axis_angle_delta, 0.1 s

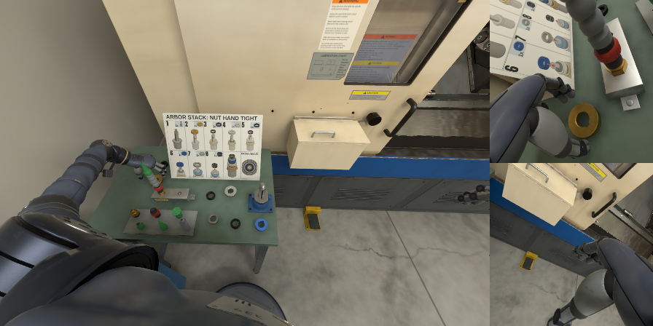R 423 -359 345, 0 0 -100, 98 17 0, 96, tips 15 -12 123, 21 106 124, 4 106 125, -13 107 122, -28 104 102. L 406 595 39, 1 0 -100, -64 77 0, 69, tips 15 -6 125, 24 -91 126, 6 -90 125, -10 -40 65, -21 -39 59. Base. Head 22 50. Camera 121 29 700, 60 24 -77, 37 -93 0

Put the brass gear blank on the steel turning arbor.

right position: 0.0 0.0 0.0; thumb: 0.0 0.0 0.0; ring: 0.0 0.0 0.0; little: 0.0 0.0 0.0
left position: 0.1 0.0 -1.4; rotation: -0.98 0.20 0.09 0.4; gripper: 7.3; thumb: 0.0 0.4 -0.1; index: 0.0 0.0 0.0; middle: 0.0 0.0 0.0; little: 0.0 0.1 0.0
